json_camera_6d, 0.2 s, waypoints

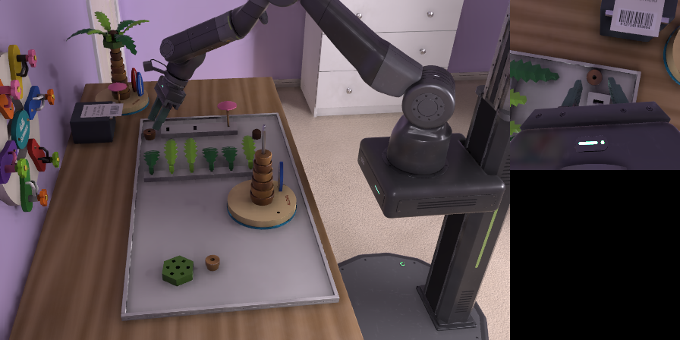R -290 -142 1558, -48 81 34, -37 -54 76, 49. Base. Camera 838, 2 -82 -57
{"arm": {"position": [-0.290, -0.142, 1.558], "rotation": [-0.797, -0.240, -0.554, -0.367, -0.536, 0.760], "gripper": 0.049}, "base": [0.000, 0.000, 0.000]}

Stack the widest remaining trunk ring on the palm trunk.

{"arm": {"position": [-0.296, -0.129, 1.563], "rotation": [-0.798, -0.240, -0.554, -0.367, -0.536, 0.760], "gripper": 0.049}, "base": [0.000, 0.000, 0.000]}
